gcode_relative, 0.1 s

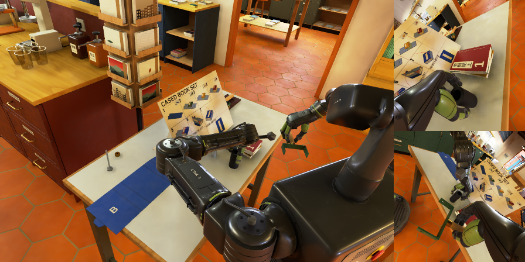R 397 -265 162, 0 0 -100, 49 87 0, 15, tips 15 31 124, 23 59 125, 6 61 124, -10 43 56, -22 41 51. L 487 -72 58, 0 0 -100, -96 27 0, 56, tips 15 -11 125, 24 -83 126, 7 -82 125, -10 -40 66, -21 -39 60. Base. Camera -142 446 778, 71 -37 -61, -41 -91 7

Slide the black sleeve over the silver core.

T1 G91 G1 X0.0 Y0.0 Z0.0 A0.0 B0.0 C0.0 S0.2
T2 G91 G1 X0.0 Y0.0 Z0.0 A0.0 B0.0 C0.0 S47.0
T2 M100 (thumb) -0.1 -2.7 0.0
T2 M100 (index) 0.0 2.5 0.0
T2 M100 (middle) 0.0 2.6 0.0
